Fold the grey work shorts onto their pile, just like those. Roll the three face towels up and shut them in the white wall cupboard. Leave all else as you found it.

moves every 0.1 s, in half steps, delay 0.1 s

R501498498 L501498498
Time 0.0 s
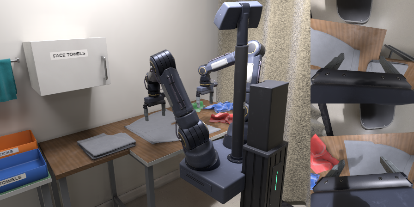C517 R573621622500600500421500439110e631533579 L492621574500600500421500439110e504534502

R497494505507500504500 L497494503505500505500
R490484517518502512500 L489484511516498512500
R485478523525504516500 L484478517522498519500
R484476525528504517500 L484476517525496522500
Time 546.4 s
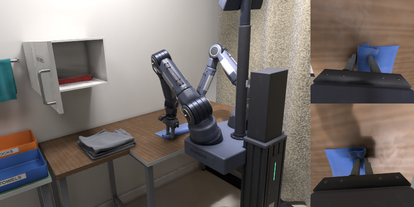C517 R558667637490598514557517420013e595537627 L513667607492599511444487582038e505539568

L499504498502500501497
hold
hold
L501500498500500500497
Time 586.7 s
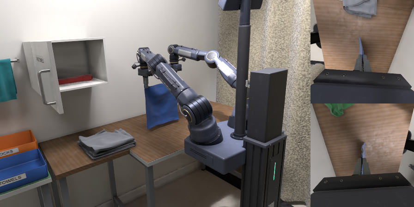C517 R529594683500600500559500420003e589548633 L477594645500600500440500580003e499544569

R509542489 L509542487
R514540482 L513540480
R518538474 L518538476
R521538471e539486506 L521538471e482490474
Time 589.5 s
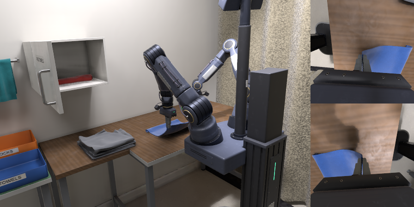C517 R563649635499600500559500420003e616532629 L512650597500600500440500580003e496531549

R523540469e484512511 L522540467
R523540469e479512508 L523540469
R521540470e474512505 L521540470
R521540470 L521538471
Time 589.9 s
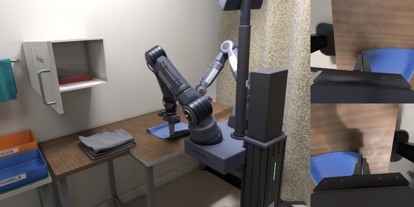C517 R568658629499600500559500420003e612534631 L517658591500600500440500580003e498532555

R513524480 L514524482
R506508492 L506508492
hold
hold
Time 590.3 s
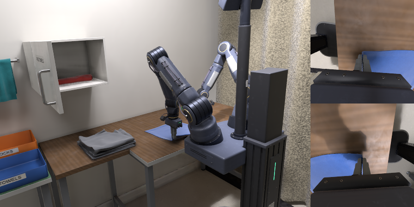C517 R570662627499600500559500420003e609535631 L518661589500600500440500580003e500533558

hold
R499498498
hold
R499496502496500495500 L498496501495500495500
R496490509487500489500 L495492505487500489500
R495486514479498485500 L494488508479500485500
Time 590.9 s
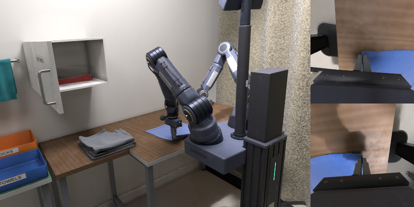C517 R569661628503600496559495420003e610537633 L518661589503600496440505580003e496535556

R493486514477498483500 L494488508477500483500
R493490512476498482500 L494490508476498482500
R493494512476498480500 L494494508476498480500
R492498510473498478500 L494496508474500480500
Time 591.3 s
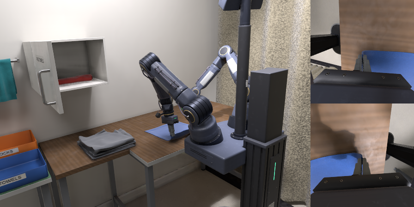C517 R568659631516597480558474423003e611544639 L516659592516597480442526577003e488542556

R491498511471500479500 L492498508471500479500
R492500510471500479500 L492500508471498479500
R493500512471500479500 L492500508471498479500
R492500510471498479500 L492500508471500479500
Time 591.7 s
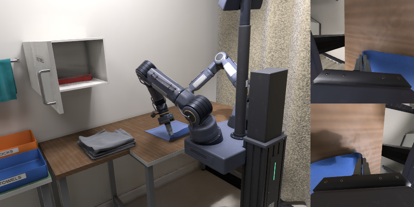C517 R566659634530587461553450431003e605555644 L514659594530587461447549569003e484553561

R492500510473498478500 L492502508471500479500
R492504508474500480500 L493504506474500480500
R494508508474500480500 L493508506474500480500
R494510510474500480500 L494510508474500480500
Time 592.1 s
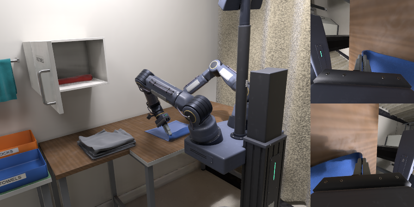C517 R564659636542572445544431443003e597569647 L513660596543572446456569557003e482566568

R494514510474498480500 L496514507472498481500
R496512507479498483500 L497510505479498485500
R499506502 L498506501489500491500
hold
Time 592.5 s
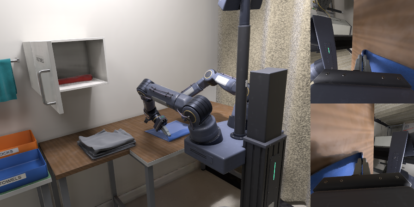C517 R562662638550558436536419454003e590581647 L511662597550559437464581547003e483578573

hold
hold
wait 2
R503504495503500503500 L503504497503500503500
R506510492505502505500 L505510496506500507500
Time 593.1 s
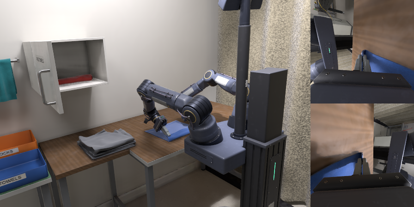C517 R563662637550559437537420453003e591580647 L512662597550559437464580547003e483577573

R506514490508502506500 L507512494506500509500
R506514490508500506500 L506512492506500507500
R506512490507500504500 L506510492505500505500
R508510490505500503500 L506510492505500503500
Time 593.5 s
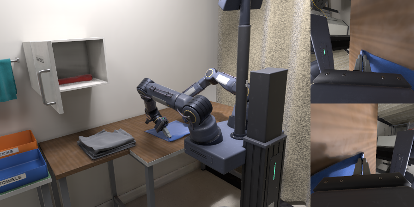C517 R564665636547564440540424449003e593578647 L513665596547564440460577550003e483575572

R504504493503500503500 L505506495503500503500
hold
hold
hold
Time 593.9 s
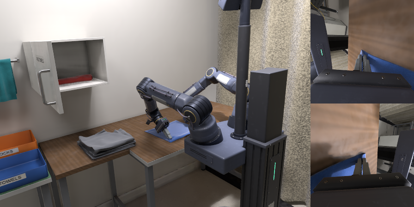C517 R564666635546566441541425448003e593577648 L513666595546566440459575551003e483575572

hold
R501500498500500500512
hold
hold
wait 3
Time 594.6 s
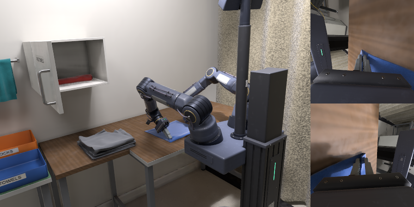C517 R564665635547565440540424449014e593577648 L513666595546566440459575551003e483575572

R502502499
R503498497
R505494495
R505494495
L501498498
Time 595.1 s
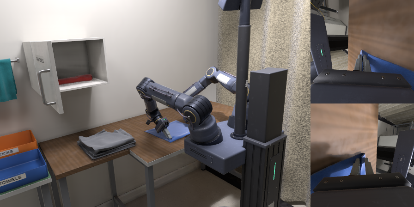C517 R565665634546566441540425448015e594576648 L513666595546566440459575551003e483575572

hold
R500498500502500501500
R491494513510500506500
R483486523518500512500
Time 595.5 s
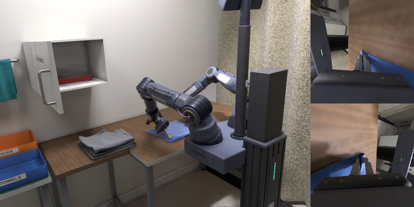C517 R564664635545568442542427446015e594574647 L513666595546566440459575551003e483575572

R484480519524500518500
R489478507526500520500
R492474494527500522500
R492472488529500523508
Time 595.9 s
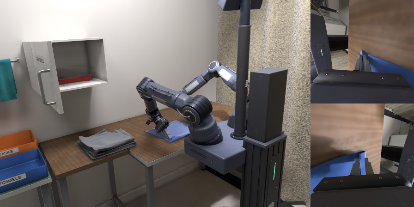C517 R561660637535583456551444435015e599562646 L513666595546566440459575551003e483575572

R494478485529500523500
R494486487529500523500
R496494486529500521500
R500498484529500521500
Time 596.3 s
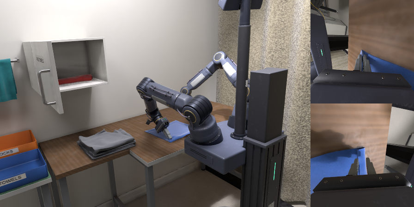C517 R560657635520595475558468425023e605548641 L513666595546566440459575551003e483575572

R501502481529500521500e518456474
R502502479529500523500
R504502478529500523500
R506500478529500521500
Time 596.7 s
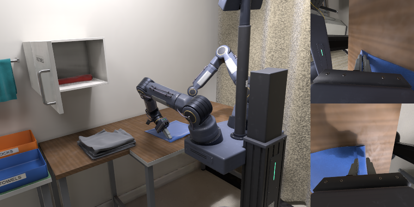C517 R560658631504600495561494421023e607539634 L513666595546566440459575551003e483575572

R504500482518500514500
hold
hold
hold
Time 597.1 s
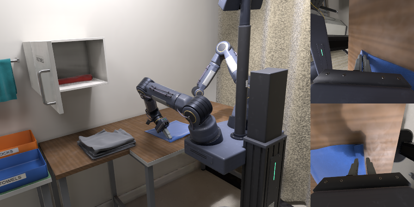C517 R561658629498600503561504421023e606535629 L513666595546566440459575551003e483575572

hold
hold
R502498499
R500496500
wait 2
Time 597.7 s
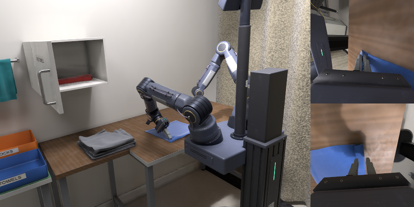C517 R561658629498600503561503421023e606534630 L513666595546566440459575551003e483575572

hold
R503510497501500502500
R503520497503500503500
R503524497
R501524498502500501500
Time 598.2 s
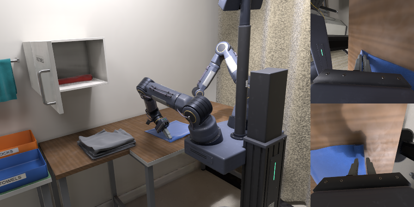C517 R561661629497600504561505421023e604536630 L513666595546566440459575551003e483575572

R502524499
R502524499
R500524500
R500522500
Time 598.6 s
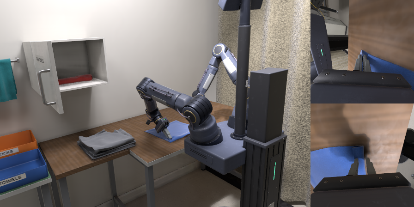C517 R561666629497600505561506421023e599538630 L513666595546566440459575551003e483575572

R500514500
R500504500501500502497
hold
R500500500502500501500
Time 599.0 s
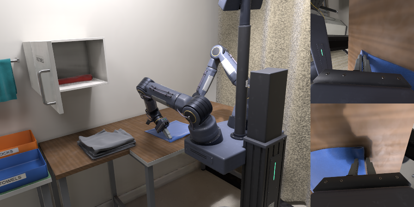C517 R561668629496600505561506421022e598539631 L513666595546566440459575551003e483575572

R502500499505500503500
R501500498505500503497
hold
R501502498500500500497
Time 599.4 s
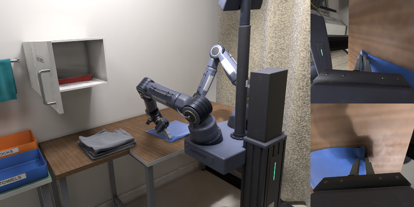C517 R560668629494600507561509421017e596538628 L513666595546566440459575551003e483575572

hold
R503500497500500500497
hold
R501502498500500500497
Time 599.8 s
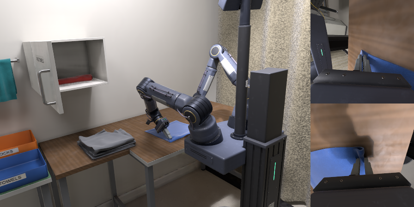C517 R561668629494600507561510422012e596538628 L513666595546566440459575551003e483575572

hold
R502502499500500500497
hold
hold
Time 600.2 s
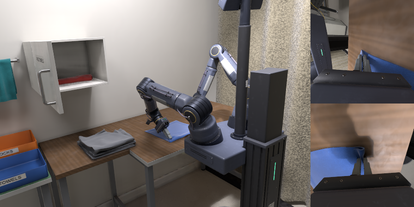C517 R561668629494600507561510422008e596538628 L513666595546566440459575551003e483575572

L500500500502500499500
L497500503501500498500
L495498505
L496498507
hold
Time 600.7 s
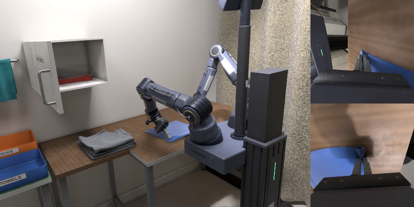C517 R561668629494600507561510422008e596538628 L512666596547566441460575552003e483576572

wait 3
L501500498500500500512
hold
hold
L502498499
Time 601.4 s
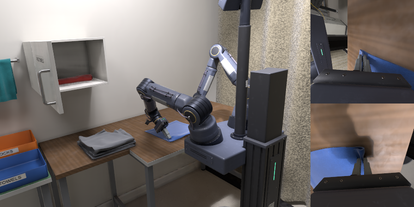C517 R561668629494600507561510422008e596538628 L512666597547566441460575552003e483576572

hold
R502502499
hold
L503496497
L504494493501500502500
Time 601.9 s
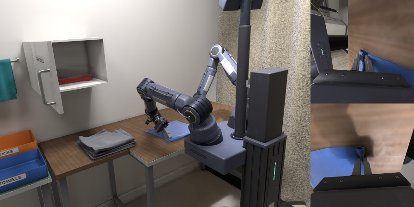C517 R561668629494600507561510422007e596538628 L512666597547565441460576552014e483575572

L505494495
hold
hold
L498498501502500501500
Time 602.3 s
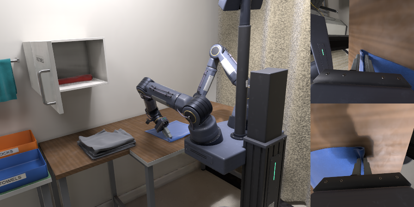C517 R561668629494600507561510422007e596538628 L513665596546566441459575552015e483574572

L491492511508500506500
L483486523516500512500
L487480522524500518500
L497478513529500521500e498440471
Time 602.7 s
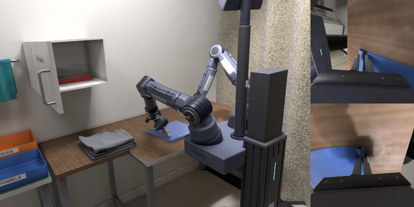C517 R561668629494600507561510422007e596538628 L510663599542573446455569557015e483568570

L507474504529500521500
L511472503529500521508
L513478503529500523500
L515486500529500523500
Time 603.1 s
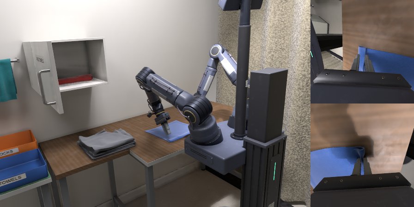C517 R561668629494600507561510422007e596538628 L512658600530588462446548569015e485554563

L514494496529500523500
L515498496529500523500
L518502491531500523500
L520502488529500523500
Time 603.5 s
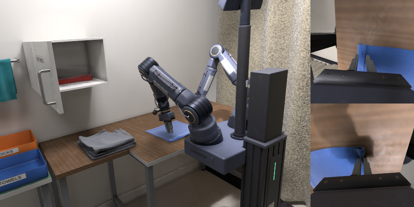C517 R561668629494600507561510422007e596538628 L515657600514597482440523577023e490542559

L521502486529500523500
L521500486528500519500
L514500490518500512500
hold
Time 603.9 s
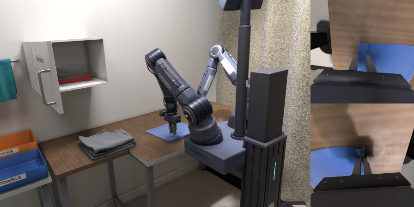C517 R561668629494600507561510422007e596538628 L518658597499600502438498579023e501533558

R500502500500500500497
L501498498
L501498498
hold
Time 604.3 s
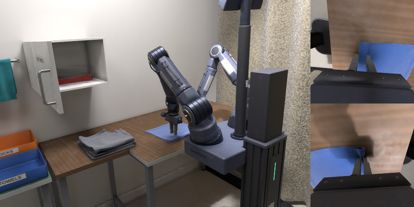C517 R561668629494600507561510422007e596538628 L519658597498600503438497579023e501533558

hold
hold
hold
L503510497502502501500
R502502499500500500507 L507518494505502503500
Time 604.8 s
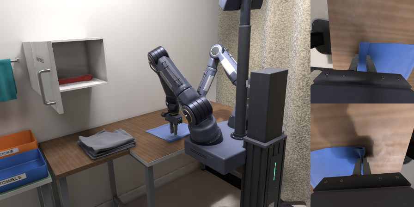C517 R561668629494600507561510422005e596538628 L519659597498600503439496579023e501533559

L506522492503502503500
L503522495503502503500
L499524498
L502524499
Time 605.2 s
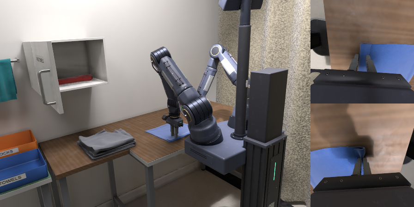C517 R561668629494600507561510422005e596538628 L519664596496600505440493580023e505535564

L500524500
L499522502
L498514501
L502504499500500500497
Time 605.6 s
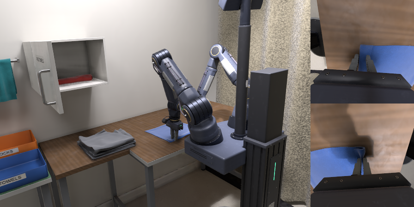C517 R561668629494600507561510422005e596538628 L519668597496600505440493579023e506537568

hold
L502502499502500501500
L500502500505500503500
L501500498505500503500
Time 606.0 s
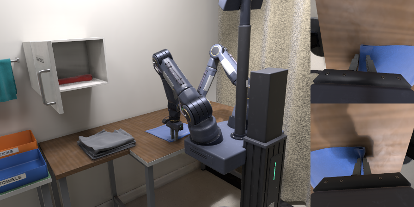C517 R561668629494600507561510422005e596538628 L519668597495600507440491579020e508537568

L501500498502500501497
hold
L499500498500500500497
hold
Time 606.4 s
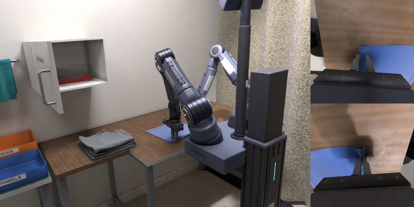C517 R561668629494600507561510422005e596538628 L519668597494599508440490579014e509536569

L501500498500500500497
hold
L501500498500500500497
hold
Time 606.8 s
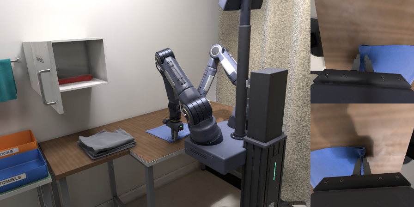C517 R561668629494600507561510422005e596538628 L519668597494599508440490579010e510536569

L501502498500500500497
hold
L499502498
hold
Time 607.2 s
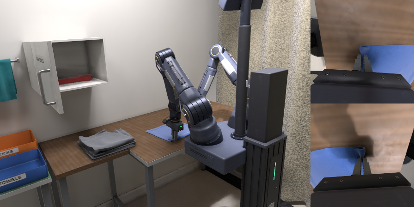C517 R561668629494600507561510422005e596538628 L519668597494599508440490579007e510536569

R502502499498502499500 L499502498498500499500
R501498502492502492500 L498498501488500493500
R501494504481502484500 L496494501478498487500
R501492502473500478500 L496490501474498480500
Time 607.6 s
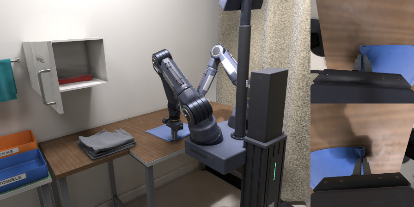C517 R561667630499600502561502421005e600541633 L519667597498600501439498579006e501539566

R501490502471500479500 L498490501471498479507
R498490501471500479500 L498490501471498479507
R499490502471500479500 L498490501471500479500
R499490502474500480500 L499490502473500478507
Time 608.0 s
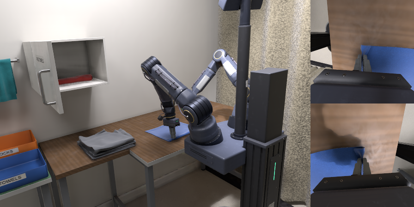C517 R560665630514597482559477423004e603549640 L518665598513597481440523577004e489548563

R499490502474500480507 L499490502473500478500
R497490503471500479500 L497490503473500478507
R497492505471500479500 L497490505474500480500
R497492505471500479500 L497490505473500478500
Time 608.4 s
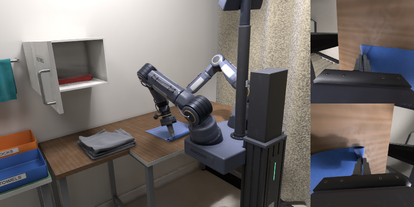C517 R559664631528589464554454430004e600559644 L517663599528589464445546570004e485557566

R497492505474500480500 L497492505473500478500
R495492505474500480500 L495494504472500481500
R495492505474500480500 L495494505472500481500
R497494505473500478500 L497494505474500480500
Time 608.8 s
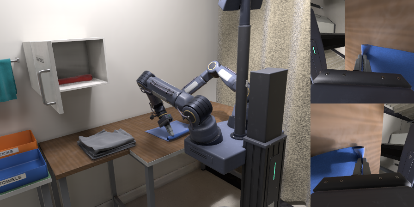C517 R558662633540575448546434440004e594569646 L516662600540575448454566559004e484568571

R499494502473500478500 L497494503473500478500
R497494503474500480500 L497494503474500480500
R497494505474500480500 L497496503474500480500
R497498505476500482500 L495498505477500483500
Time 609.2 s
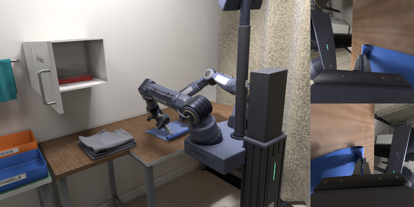C517 R557661634550558435535418454004e587582645 L515661601550558436465582545003e485580576

R496502507481500484500e462560481 L494500508480500487507
R494506510492500494500 L492504510492500494500
R491510511503500503500 L492510510502500501500
R491512513511500509500 L491512513511500509500
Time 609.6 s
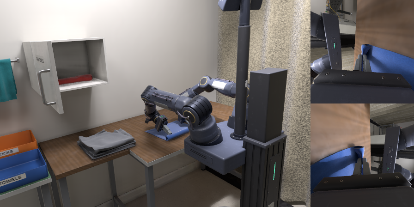C517 R556662636553550431530413460004e582590643 L514662604554550432469587539003e488588579

R492512515515500510500 L491514513514500513500
R494506510512500507500 L494508508511500509500
R499502502 L499502502
hold
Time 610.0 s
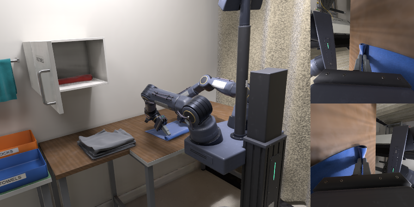C517 R554664638550557435534418454004e582588643 L512664606550557435464582545003e488586579

hold
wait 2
R499500502503498503500 L499500502502500501500
R495502505504498505500 L495502505507502502500
R494502508506498507500 L494502508507502504500
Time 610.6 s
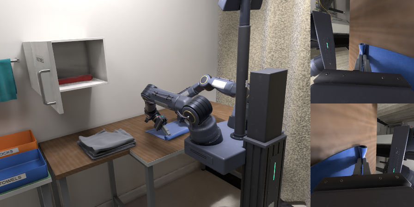C517 R554664639550559436536419453004e582588643 L512664607550559436464581546003e488586579

R495502505506500507500 L495502505507500504500
R497504505508500506500 L495504505507500504500
R499506502507502504500 L497506503507502504500
L499506502
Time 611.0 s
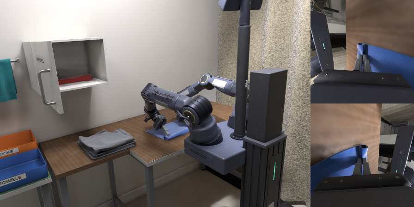C517 R553665641547564439539423450004e583586643 L510665608547563439462577551003e488584579

hold
R502500499
L501498498
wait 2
R501498498500500500512
